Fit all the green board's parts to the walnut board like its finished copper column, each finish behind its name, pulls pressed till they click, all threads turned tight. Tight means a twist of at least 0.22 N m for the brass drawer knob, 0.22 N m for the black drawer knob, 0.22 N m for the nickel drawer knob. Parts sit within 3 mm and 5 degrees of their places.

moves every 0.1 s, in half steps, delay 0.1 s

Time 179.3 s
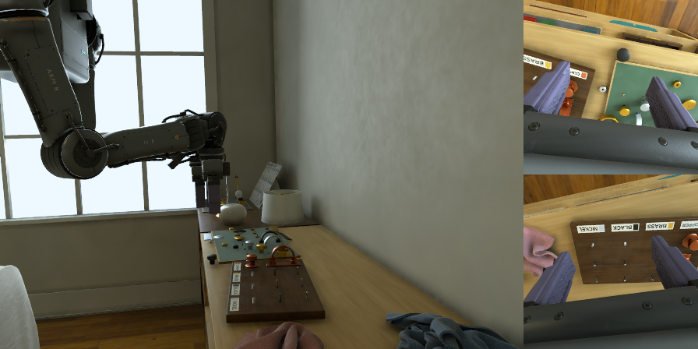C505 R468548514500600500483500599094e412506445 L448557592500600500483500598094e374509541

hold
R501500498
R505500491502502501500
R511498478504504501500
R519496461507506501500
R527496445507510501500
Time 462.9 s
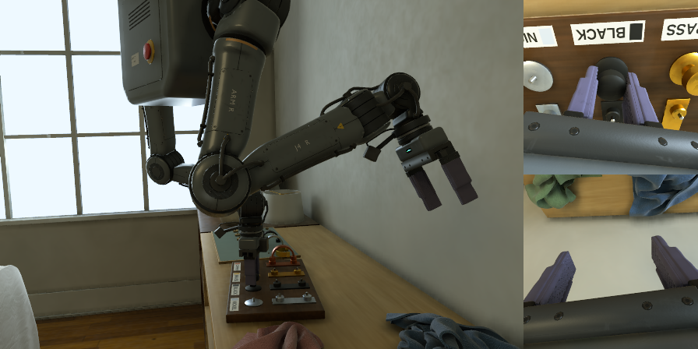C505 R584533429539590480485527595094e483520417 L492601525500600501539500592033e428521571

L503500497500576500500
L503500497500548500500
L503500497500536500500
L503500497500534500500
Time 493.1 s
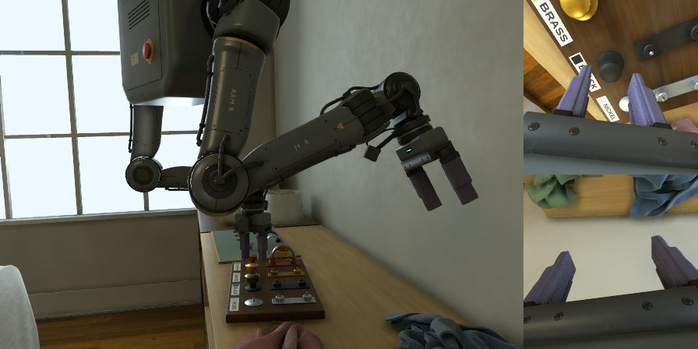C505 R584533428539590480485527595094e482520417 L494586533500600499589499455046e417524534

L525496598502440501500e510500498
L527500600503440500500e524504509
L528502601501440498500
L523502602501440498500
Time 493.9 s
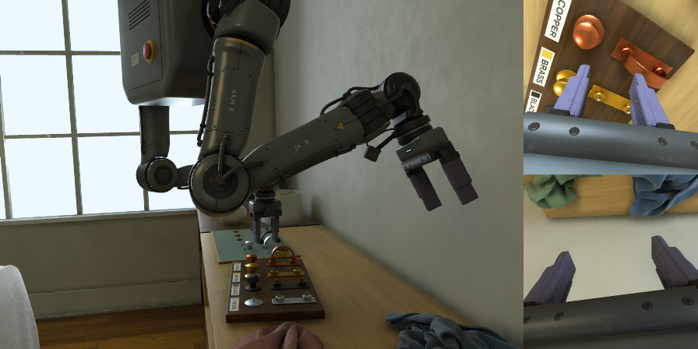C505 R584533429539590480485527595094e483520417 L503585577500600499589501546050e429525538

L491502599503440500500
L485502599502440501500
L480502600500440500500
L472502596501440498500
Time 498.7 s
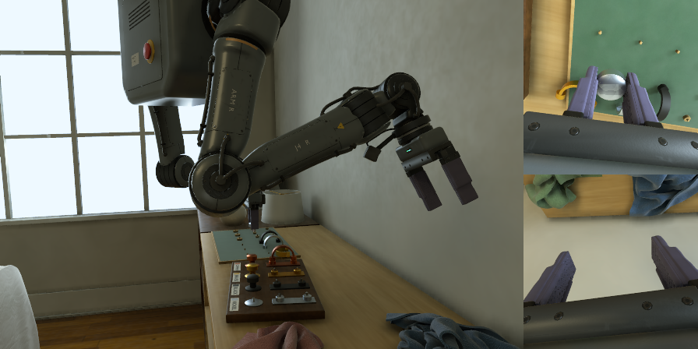C505 R584533428539590480485527595094e483520417 L493584618500600501475499597033e435525550

L539500384500488500500
L536502384498488499500
L534504383498486499500
L530504382500486500500
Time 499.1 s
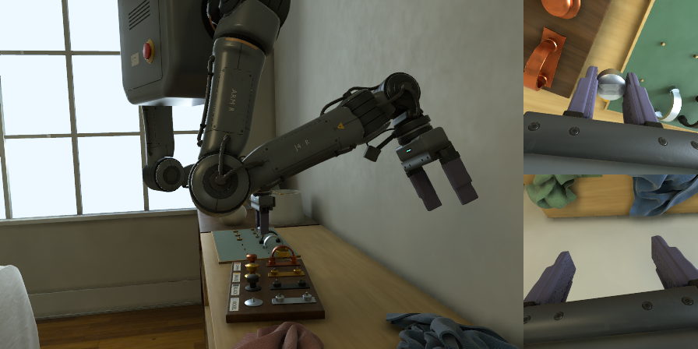C505 R584533428539590480485527595094e483520417 L502585593500600501466499594033e428526541

L521504380500488500500
L514502379498488499500
L508502380498486499500
L503504380498486499500
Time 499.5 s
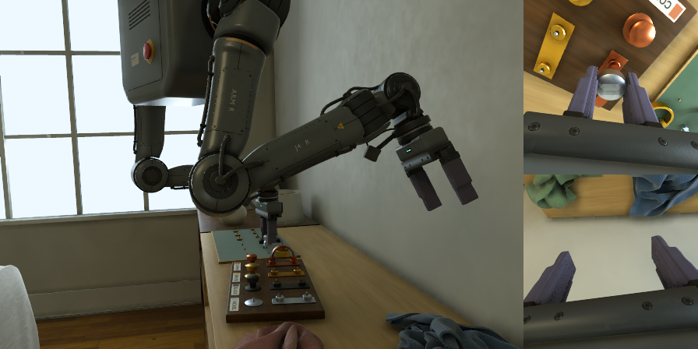C505 R584533428539590480485527595094e483520417 L505585565500600501456499590033e418525540

L494504381498488499500
L484502381499488502500
L479502381499488502500
L477504383500488500500
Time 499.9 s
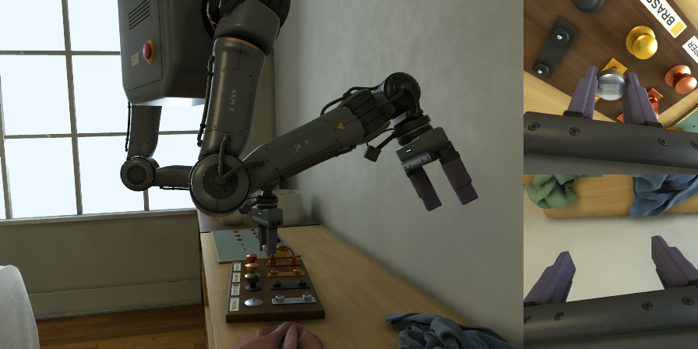C505 R584533428539590480485527595094e483520417 L502586539500600501448499585033e412524544

L473504382498486499500
L471502385498486499500
L472504389500488500500
L475510399499490502500
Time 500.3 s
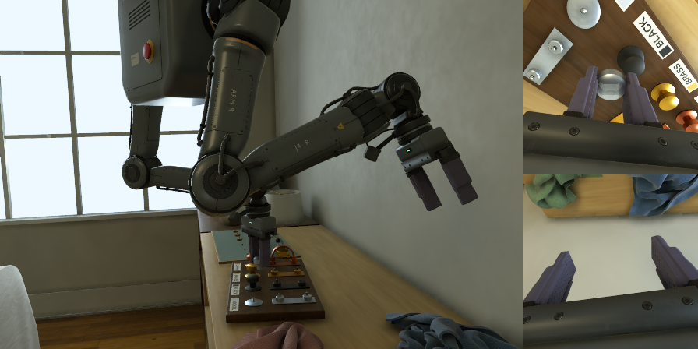C505 R584533428539590480485527595094e483520417 L496587513500600501439499579033e415524551

L483526424497492500500
L490540450
L496540476500498500500
L499530492
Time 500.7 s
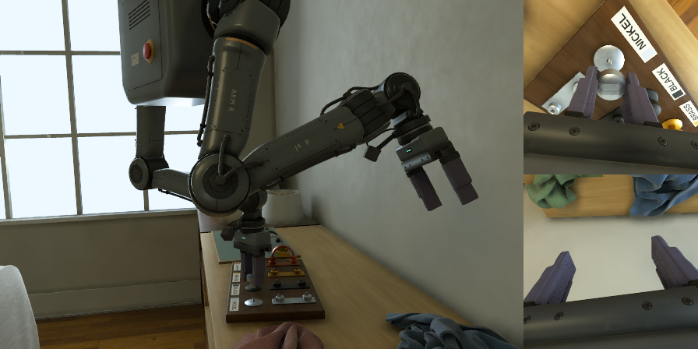C505 R584533428539590480485527595094e483520417 L493595500500600500436500577033e418525548

L500516500
hold
hold
hold
L500500500
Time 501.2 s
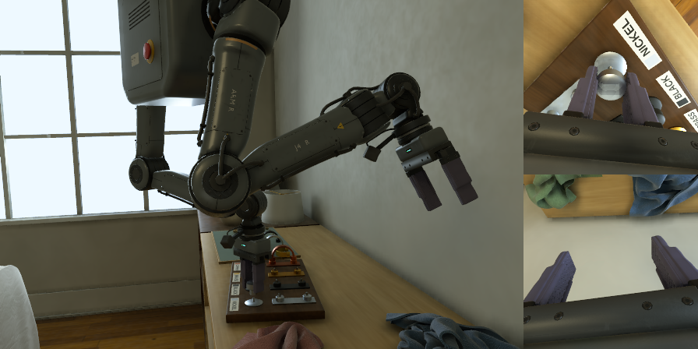C505 R584533428539590480485527595094e483520417 L493597500500600500436500577033e418525548

L500502500
L500506500
L500508500
L500510500
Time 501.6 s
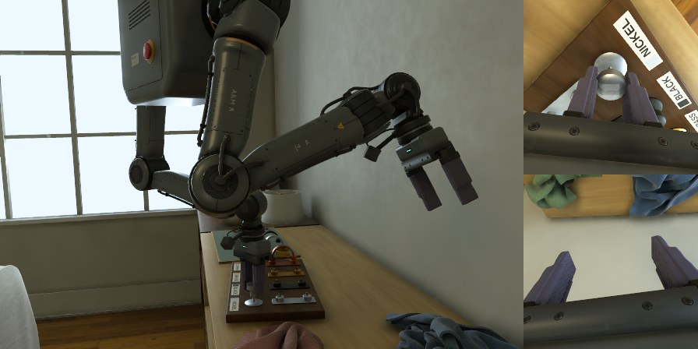C505 R584533428539590480485527595094e483520417 L493598500500600500436500577033e418525547

L500508500
L501508498
L501508498
L500508500
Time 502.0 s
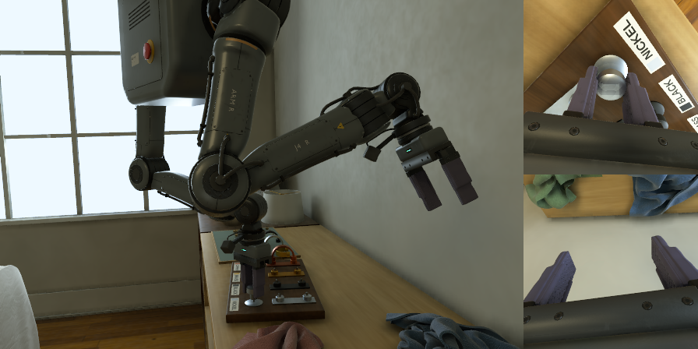C505 R584533429539590480485527595094e483520417 L493600500500600500436500577033e418525547

hold
hold
L501500498500546500500
L500500500500592500500
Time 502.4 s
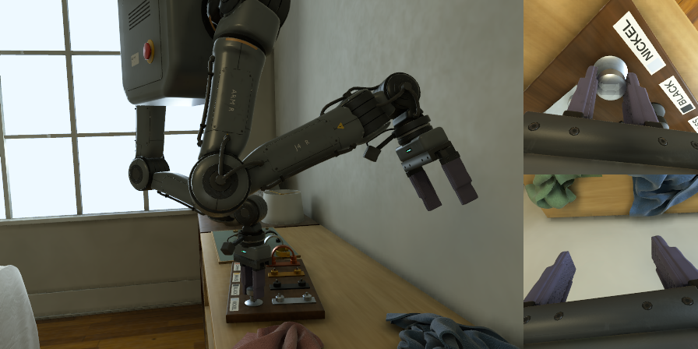C505 R584533429539590480485527595094e483520417 L493601500500600500448500585033e419525547

L500500500500606500500
L500500500500608500500
L500500500500608500500
L503500500500608500500
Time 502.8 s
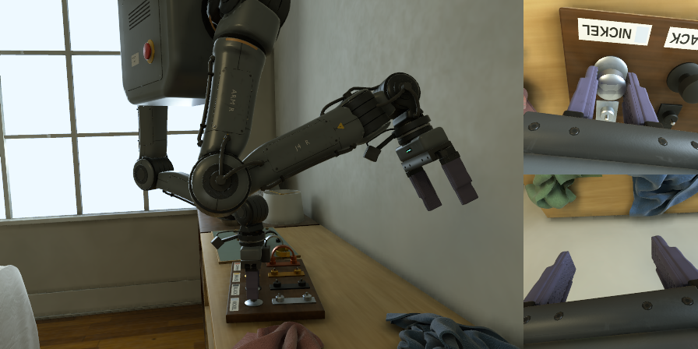C505 R584533429539590480485527595094e483520417 L493601500500600500527500596033e421525551

L503500500500608500500
L503500500500608500500
L503500500498606499500e539498519
L503500500498606499500
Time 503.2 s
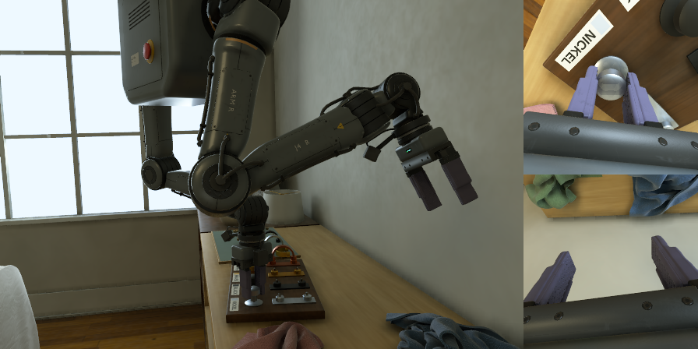C505 R584533429539590480485527595094e483520417 L493601500500600500590500544033e428525555

L503500500500606500500
L503500500500608500500
L503500500500608500500
L503500500500606500500
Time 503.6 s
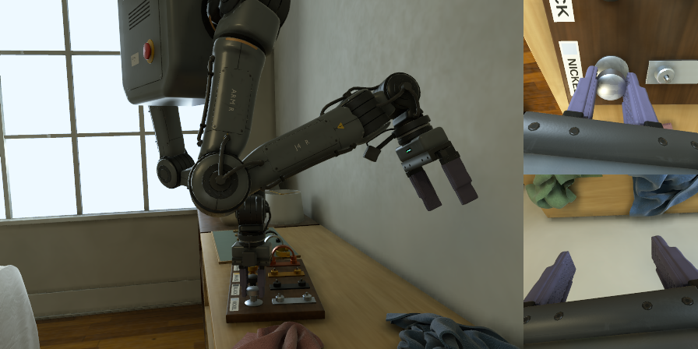C505 R584533429539590480485527595094e483520417 L493601500500600500593500464033e439523559

L503500500500606500500
L503500500500608500511
L503500500498608499500
L503500500498600499500
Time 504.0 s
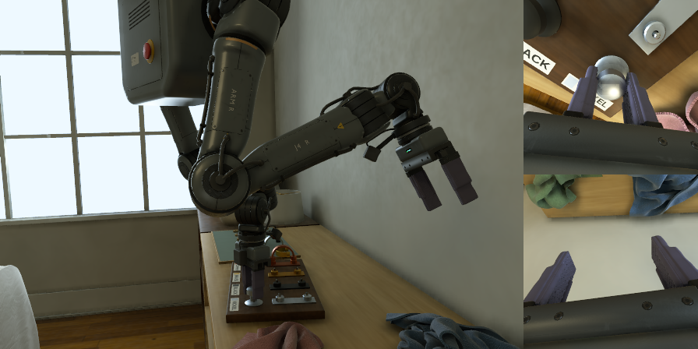C505 R584533429539590480485527595094e483520417 L493601500500600500536500407033e454518566

L503500500500560500500
L501500498500520500500
hold
hold
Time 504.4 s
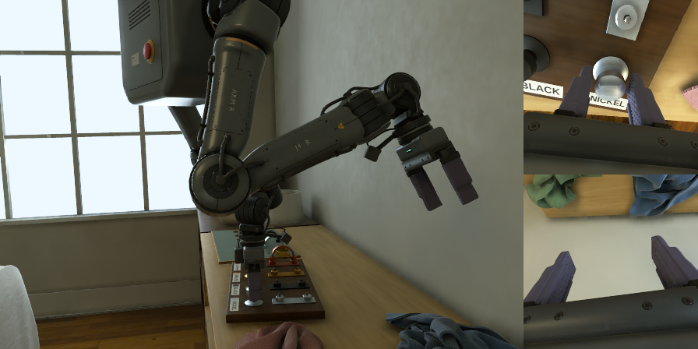C505 R584533428539590480485527595094e483520417 L493601500499600500509500400044e459516567

L502500501
hold
hold
hold
L501500498500454500500
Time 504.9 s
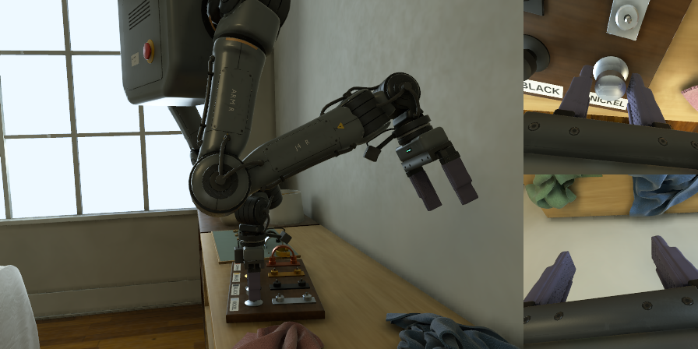C505 R584533428539590480485527595094e483520417 L493601500499600500509500400044e459516567

L501500498500410500500
L496500499500398500500
L499500502501396498500
L502500501501396498500
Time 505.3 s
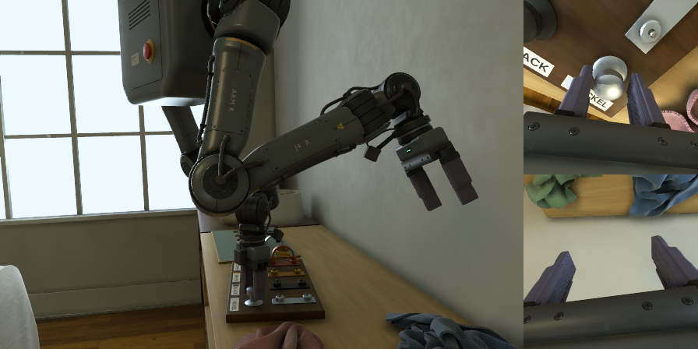C505 R584533428539590480485527595094e483520417 L493601500500600500567500426044e447521563

L501500498500398500500
L500500500500398500500
L499500502501396498500
L500500500501396498500
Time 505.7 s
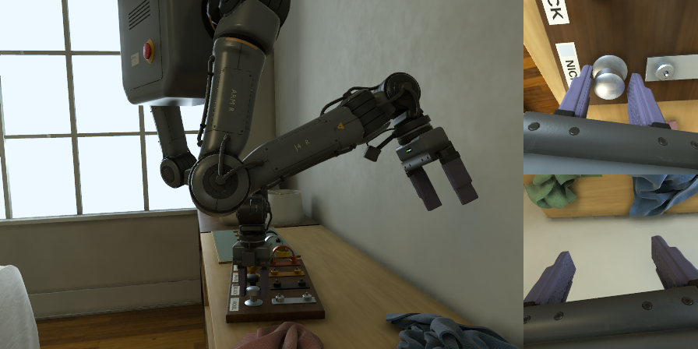C505 R584533428539590480485527595094e483520417 L493601500500600500600500498044e434524557

L500500500500398500500
L501500498500398500500
L500500500501396498500
L500500500501396498500
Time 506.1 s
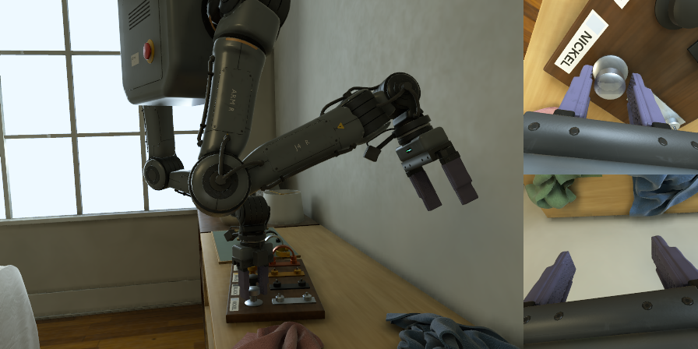C505 R584533428539590480485527595094e483520417 L493601500499600500571501571044e425525553

L500500500500398497500
L500500500501398498500
L500500500500398500500
L501498498498398499500
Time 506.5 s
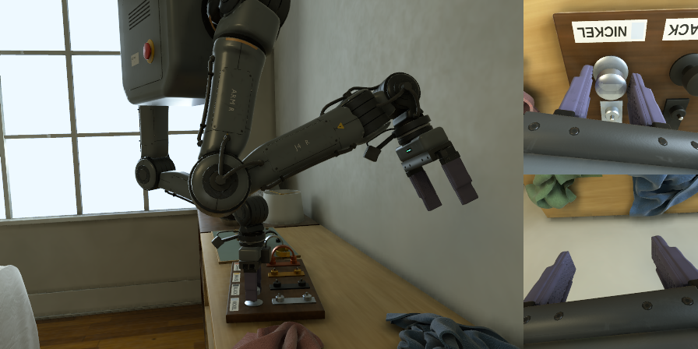C505 R584533429539590480485527595094e483520417 L493601500500600500498500600044e420525549

L500500500500396500500
L500500500500396500500
L503500500501398498500
L500500500501398498500
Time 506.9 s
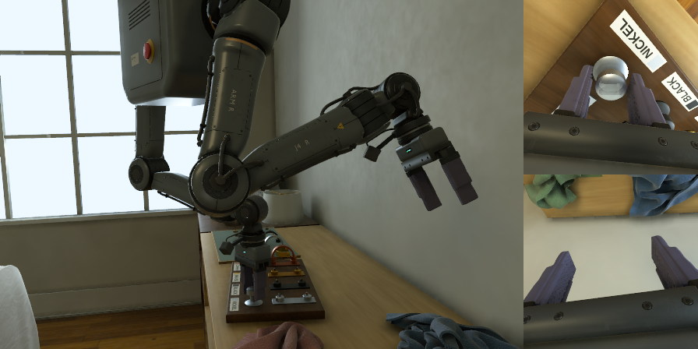C505 R584533428539590480485527595094e483520417 L493601500500600500426500568044e418525545

L500500500500396500460
L500500500502398501460
L500500500502406501460
L500500500501442498500
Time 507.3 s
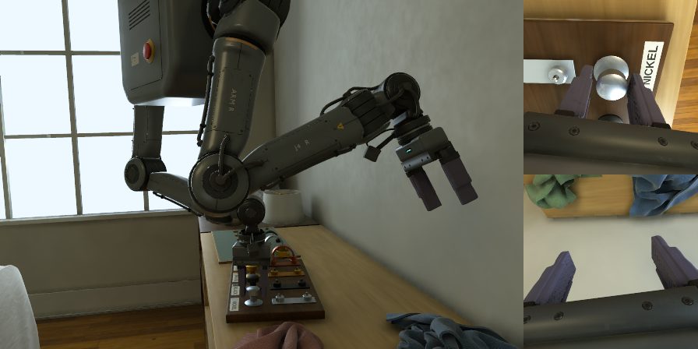C505 R584533428539590480485527595094e483520417 L493601500500600500400500495038e418525537

L503500500501480498466
hold
hold
hold
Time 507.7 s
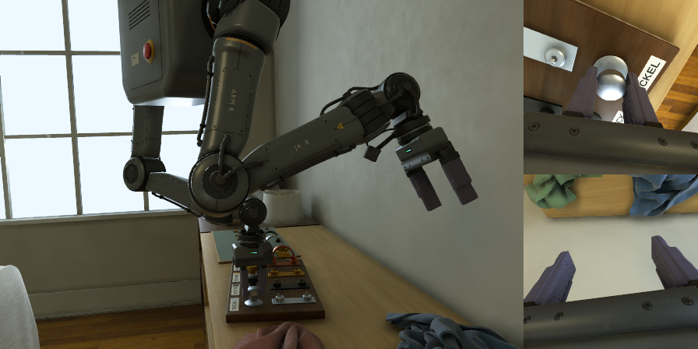C505 R584533429539590480485527595094e483520417 L493601500499600500403500478033e418525536

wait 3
L503500500500546500500
L503500500500590500500
L503500500500606500500
L503500500500606500500
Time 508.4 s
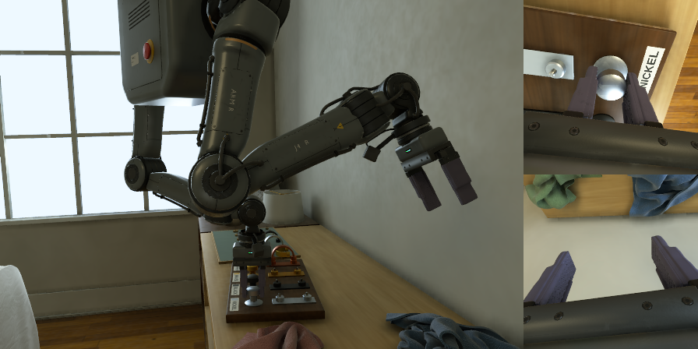C505 R584533429539590480485527595094e483520417 L493601500499600500402499521033e418525542

L503500500500606500500
L503500500498606499500
L503500500498606499500
L503500500501606498500
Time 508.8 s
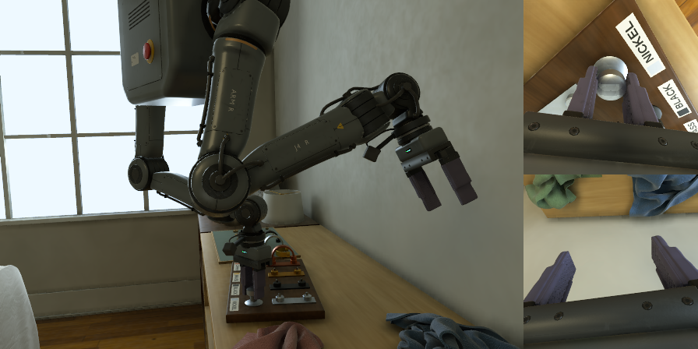C505 R584533429539590480485527595094e483520417 L493601500499600500447500585033e419525547

L503500500500608497500
L503500500498606499500
L503500500500606500500
L504500498500606500500e527500520
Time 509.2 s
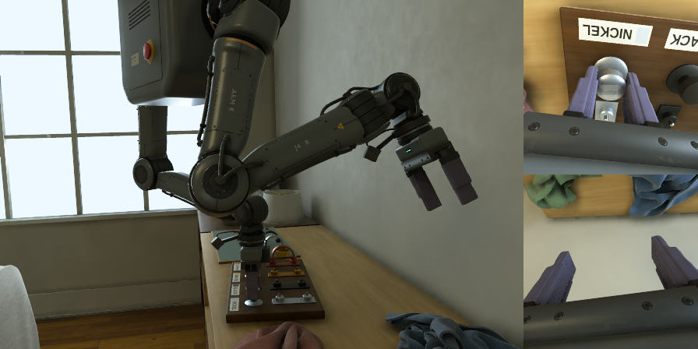C505 R584533429539590480485527595094e483520417 L493601500500600500525500597033e422525551

L504498498498606499500
L504498498498608499500
L504498498500608500500
L504498498500606500500
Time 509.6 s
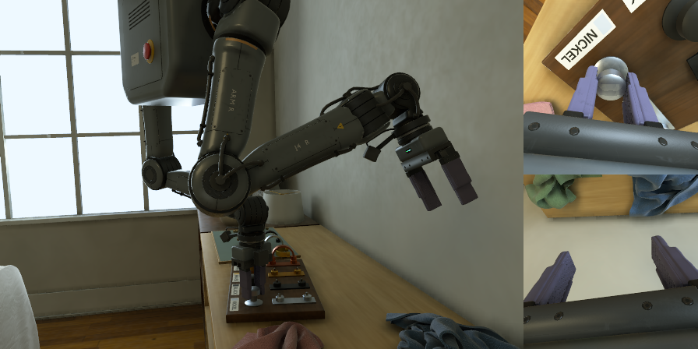C505 R584533429539590480485527595094e483520417 L493601500500600500587500549033e429525555

L504498498500606500500
L504498498500606500500
L504498498500606500500
L503498497500606500500e571484530
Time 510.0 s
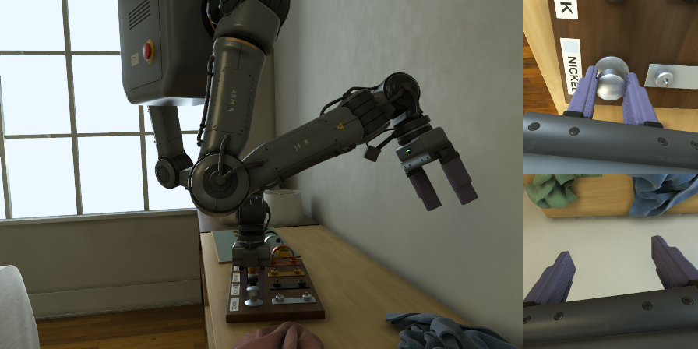C505 R584533429539590480485527595094e483520417 L493601500500600500596500471033e439523559

L503498497500606500500
L503498497500608500511
L503498497500608500500
L501498498500598500500
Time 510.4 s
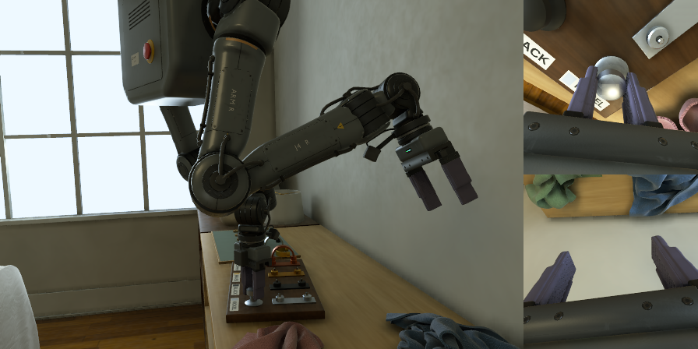C505 R584533429539590480485527595094e483520417 L493601500500600500545500411033e455518566

L501498498500562500500
hold
L499500502
hold
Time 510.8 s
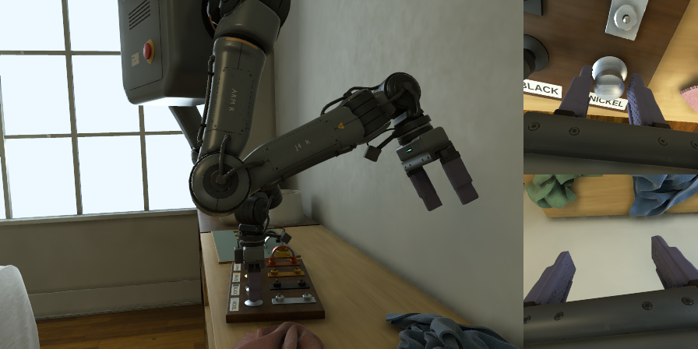C505 R584533428539590480485527595094e483520417 L493601500500600500509500400044e460516567

hold
hold
hold
L500500500500456500500
L500500500500412500500e443526481
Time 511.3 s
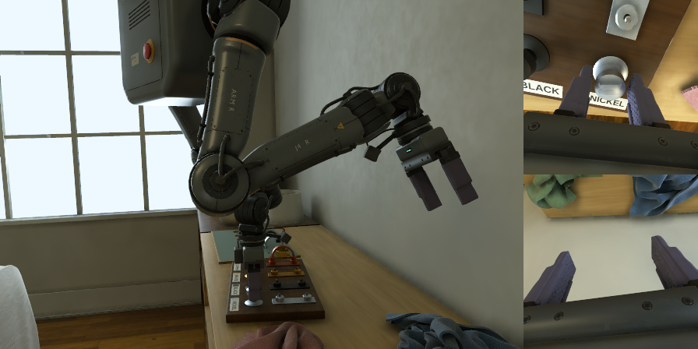C505 R584533428539590480485527595094e483520417 L493601500500600500514500401044e458517567

L497500497500398500500
L498500499500396500500
L502500501500394500500
L502500501501396498500
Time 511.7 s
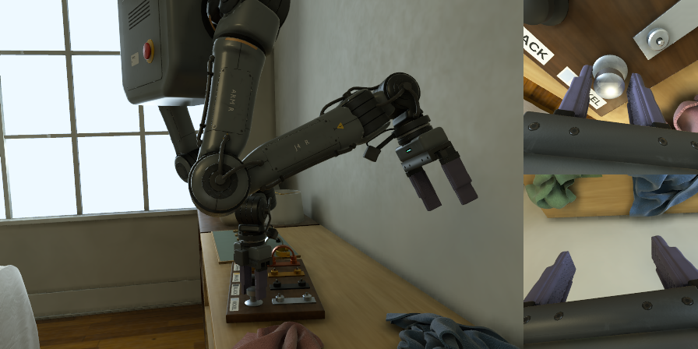C505 R584533428539590480485527595094e483520417 L493601500499600500581500441044e443522561

L500500500501398498500
L500500500500398500500
L500500500500398500500
L500500500501396498500
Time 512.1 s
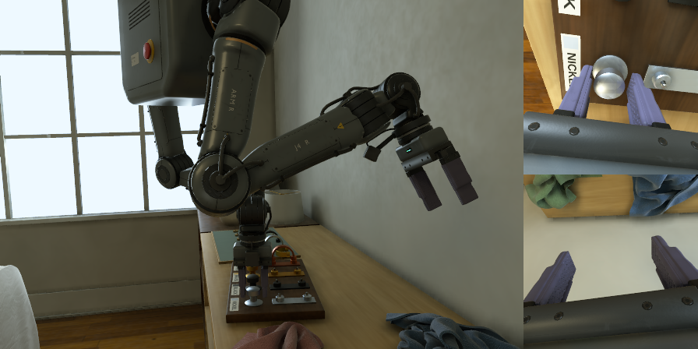C505 R584533429539590480485527595094e483520417 L493601500499600500599501517044e431525555

L500500500501396498500
L500500500501398498500
L500500500501398498500
L500500500498398499500
